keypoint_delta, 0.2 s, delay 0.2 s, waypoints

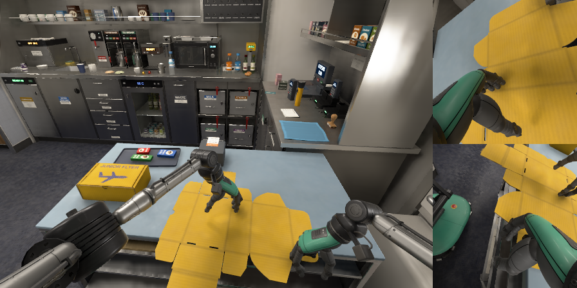R 256 588 291, 11 96 -26, -91 20 35, 39, tips 15 19 124, 24 74 125, 7 74 125, -10 40 66, -22 39 59. L 16 563 487, -24 97 -6, -94 -25 -25, 89, tips 15 5 124, 21 -100 126, 4 -98 126, -12 -100 122, -28 -97 105. Base. Head 13 30. Camera 593, 0 53 85, 100 1 0

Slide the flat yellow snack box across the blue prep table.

R463469492500503507508501504t500500500m500501501r500500500l500500501 L500502499494497498502501500t500499500i500501500m501498500r500499500l500500500
